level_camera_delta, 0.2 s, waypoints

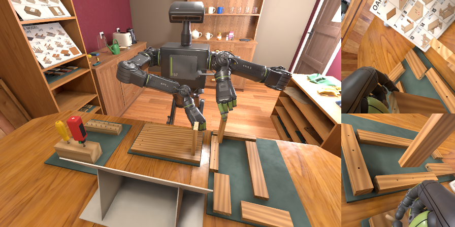R 151 567 690, 10 99 6, 51 0 -86, 0, tips 18 36 106, 19 52 108, 7 44 65, -10 41 58, -22 41 53. L 230 397 591, 28 96 -7, 23 0 97, 37, tips 15 -10 125, 15 -82 125, 6 -44 67, -10 -41 59, -22 -41 54. Base. Camera 1397, 0 56 83, 100 0 0

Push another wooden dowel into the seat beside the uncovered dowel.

R440501505501499500500t500503498i501496498m500501499r500502499l500500500 L500500500500500500486t500495500i501506500m500500500r500500501l500500500 B500500500
